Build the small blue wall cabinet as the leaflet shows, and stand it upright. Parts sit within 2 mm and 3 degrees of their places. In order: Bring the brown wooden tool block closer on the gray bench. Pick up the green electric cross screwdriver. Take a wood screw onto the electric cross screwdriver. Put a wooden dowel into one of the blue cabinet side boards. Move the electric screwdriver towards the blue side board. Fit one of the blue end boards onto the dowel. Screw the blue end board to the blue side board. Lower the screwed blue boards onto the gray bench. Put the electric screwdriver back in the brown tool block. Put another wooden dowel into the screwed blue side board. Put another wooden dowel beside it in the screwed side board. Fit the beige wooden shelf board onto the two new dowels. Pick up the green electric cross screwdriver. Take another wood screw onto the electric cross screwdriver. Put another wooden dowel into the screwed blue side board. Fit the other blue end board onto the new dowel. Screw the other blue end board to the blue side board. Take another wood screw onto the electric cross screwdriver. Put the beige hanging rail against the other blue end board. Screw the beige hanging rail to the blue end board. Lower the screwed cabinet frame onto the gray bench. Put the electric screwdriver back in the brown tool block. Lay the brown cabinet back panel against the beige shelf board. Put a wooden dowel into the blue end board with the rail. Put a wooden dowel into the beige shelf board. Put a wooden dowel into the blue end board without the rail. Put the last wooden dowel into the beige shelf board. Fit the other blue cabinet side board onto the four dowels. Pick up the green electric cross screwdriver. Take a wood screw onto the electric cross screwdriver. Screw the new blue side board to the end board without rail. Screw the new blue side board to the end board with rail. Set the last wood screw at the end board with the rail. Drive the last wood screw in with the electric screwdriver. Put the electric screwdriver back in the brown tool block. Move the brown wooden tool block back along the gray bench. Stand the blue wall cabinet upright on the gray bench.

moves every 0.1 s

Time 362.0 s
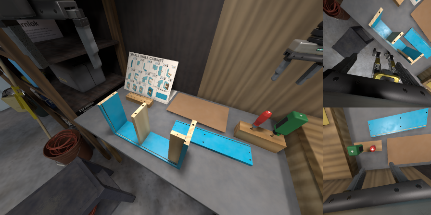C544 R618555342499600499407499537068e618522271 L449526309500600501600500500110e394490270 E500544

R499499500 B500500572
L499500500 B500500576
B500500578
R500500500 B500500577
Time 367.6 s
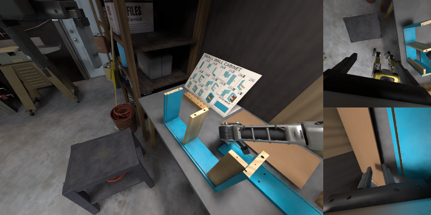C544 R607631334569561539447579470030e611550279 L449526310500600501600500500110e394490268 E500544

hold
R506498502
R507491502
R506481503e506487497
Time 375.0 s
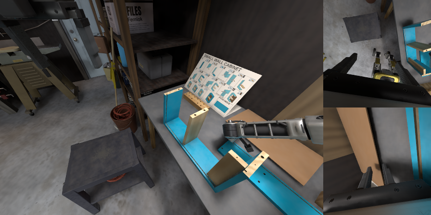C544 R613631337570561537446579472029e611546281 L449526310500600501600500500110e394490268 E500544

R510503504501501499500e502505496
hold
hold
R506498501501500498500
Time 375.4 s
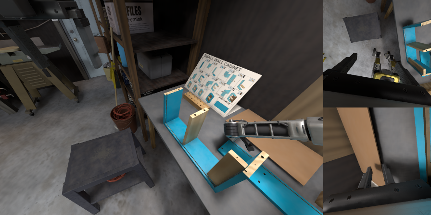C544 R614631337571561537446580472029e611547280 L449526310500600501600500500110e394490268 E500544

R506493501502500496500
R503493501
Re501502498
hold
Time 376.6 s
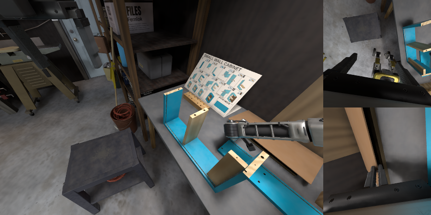C544 R615628337573556538450583474008e612548279 L449526310500600501600500500110e393490267 E500544

R490495494500500500500
R486491493501500499500
R485486493501501498500
R487481494502501497500
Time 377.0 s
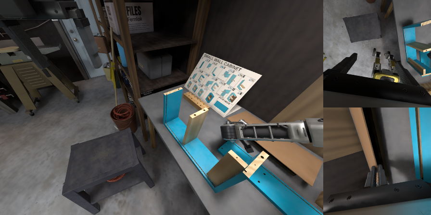C544 R611625335575553540453585476006e611547280 L449526310500600501600500500110e393490267 E500544

R491478495502500496500
R495477497503500495500
R497479499503500496500
R497484499502500497500
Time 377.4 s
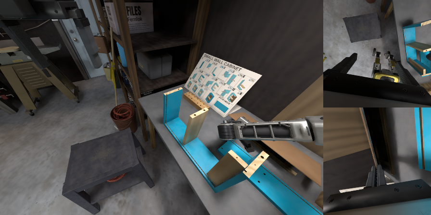C544 R608616333579545541460590480003e611546280 L449526310500600501600500500110e393490267 E500544

R498490499
R500494500
R501497501501501499500
hold
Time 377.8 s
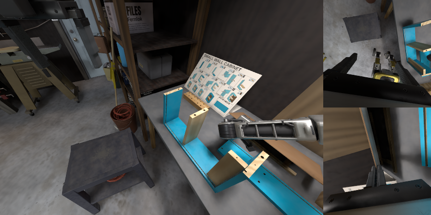C544 R607612333580543542462590480002e612545280 L449526310500600501600500500110e393490267 E500544

R500500500500500499500
hold
hold
hold
R502495501499500502500e502494499
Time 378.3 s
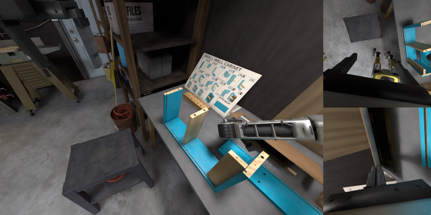C544 R607612333580543542462590481002e612545280 L449526310500600501600500500110e393490267 E500544

R505490502498500505500e507488494
R508484504496500508500
R510481505495500510500
R512479507494500511500
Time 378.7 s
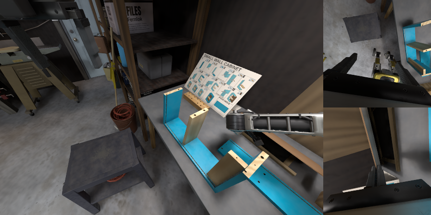C544 R610606335575554539452584476002e617538275 L449526310500600501600500500110e393490267 E500544

R513479507494500511500
R514480507495501510500
R515481507495501510500
R515482508494500510500
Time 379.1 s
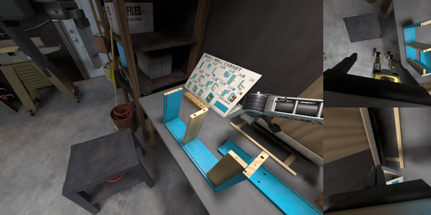C544 R616598338565569533439573469002e622533267 L449526310500600501600500500110e393490267 E500544

R516482509494500510500
R517483509494500510500
R518484509494500510500
R518485509494500510500
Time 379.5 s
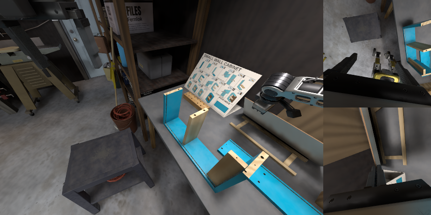C544 R623591342552582526427558463002e624530263 L449526310500600501600500500110e393490267 E500544

R518486510494500510500
R519487511494500510500
R520488511494500510500
R520489510494500510500
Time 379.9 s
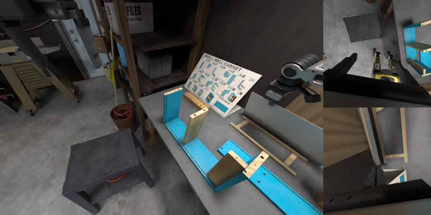C544 R630586346539590520420543459002e623528265 L449526310500600501600500500110e393490267 E500544

R520491510494500510500
R521492511494500510500
R521493511494500510500
R517494508495500508500
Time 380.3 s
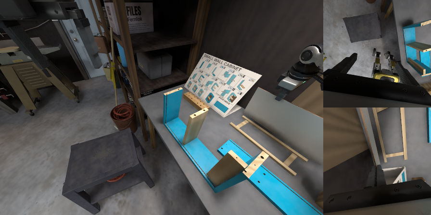C544 R640583351520597510413523456002e617528274 L449526310500600501600500500110e393490267 E500544

R512496506497500505500
R507498502498500502500
R503500501499500501512
hold
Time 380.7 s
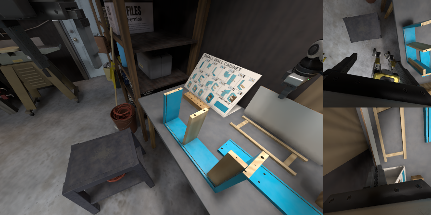C544 R643582352515599507412516455005e613528280 L449526310500600501600500500110e393490267 E500544

R500500499
hold
hold
R501503500
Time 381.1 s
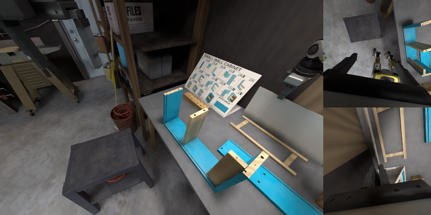C544 R643582352515599507412516455014e613528280 L449526310500600501600500500110e393490267 E500544

R501507501
R501509501
R501508501
R501505500
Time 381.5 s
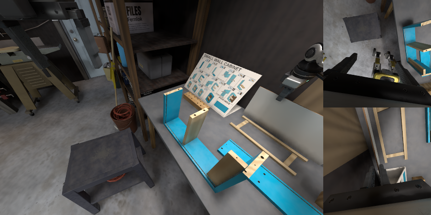C544 R644585353515599507412516455014e613529280 L449526310500600501600500500110e393490267 E500544

hold
hold
R500500500500500500486
hold
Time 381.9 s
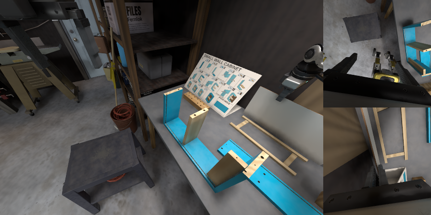C544 R644585353515599507412516455002e613529280 L449526310500600501600500500110e393490267 E500544

hold
hold
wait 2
R497491500e500491499
R493480499500499500500e503488496
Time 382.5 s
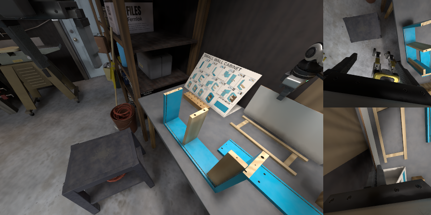C544 R643583353514599507412516455002e613528280 L449526310500600501600500500110e393490267 E500544

R484469496e507487490
R474465493499498499500e508484486
R465467491499497499500
R460472491499497500500
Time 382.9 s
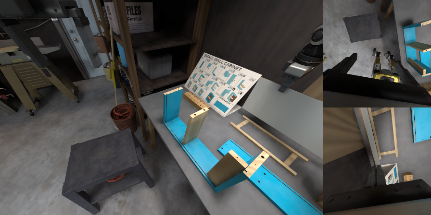C544 R631569350515599507414517452002e616522275 L449526310500600501600500500110e393490267 E500544

R457477491500497500500
R455479490
R454481490499498500500
R455483491
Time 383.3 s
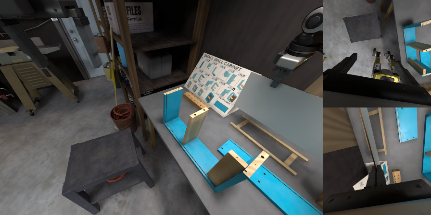C544 R612561345515599507415517449002e618519271 L449526310500600501600500500110e393490267 E500544

R463486494
R474490496500499500500e497493503
R486495498e498494501
R495498499
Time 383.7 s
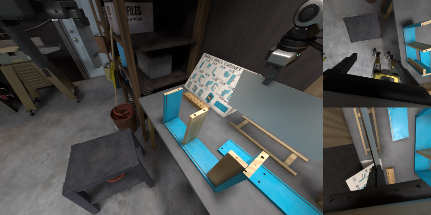C544 R603558344515599508416517449002e617517272 L449526310500600501600500500110e393490267 E500544

hold
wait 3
R500500500499500499500
hold
hold
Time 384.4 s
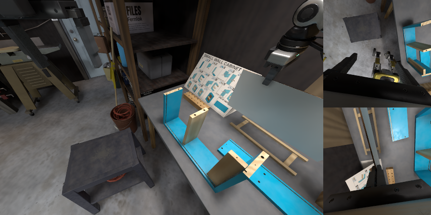C544 R603558344515599507416517449002e617517272 L449526310500600501600500500110e393490267 E500544

hold
R499499500 B500500499
R498499501 L501500500 B500500498
R497499502 L502500501 B500500495
R497499502 L502500502500501500500 B500500493
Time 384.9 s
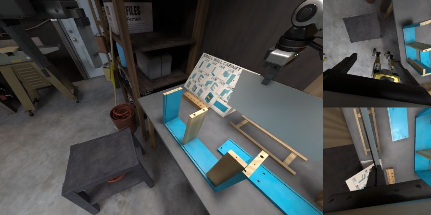C544 R602558344515599507416517449002e617517273 L450526310500600501600500500110e394490268 E500544

R496499503500499500500 L503500502 B500500490
R494499505500498500500 L503500501500501500500 B500500488
R493500506499498499500 L503500501500501500500 B500500486
R491500507499498499500 L503500502500501500500 B500500484
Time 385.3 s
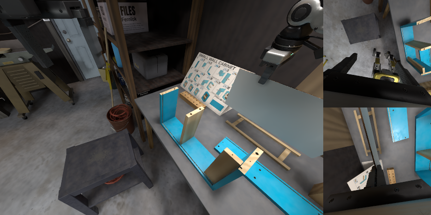C544 R600558346514599508417516447002e615516274 L451526310500600501600500499110e395490269 E500544

R488499509500497499500 L503500502500501500500 B500500482
R486499510500497500500 L503500501500501500500 B500500480
R485499511500497500500 L503500501500501500500 B500500479
R484499512499496499500 L502500501500501500500 B500500478
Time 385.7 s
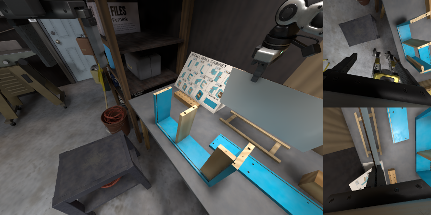C544 R594558351514599509419516443002e612516279 L452526311500600500600500497110e396489270 E500544

R482499512499496499500 L502500501 B500500477
R480499513500496500500 B500500477
R479499513500496500500 L501500500 B500500477
R478500513500495499500 B500500476
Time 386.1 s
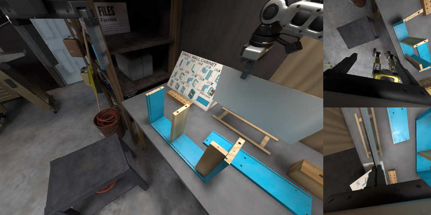C544 R586558356513599509423516438002e606515285 L453526311500600501600500496110e396489270 E500544

R478500513500495499500 L500500501 B500500476
R479499513500495499500 B500500477
R478499512500496500500e483495512 L500500500 B500500478
R478499511500496500500 L499500499 B500500479
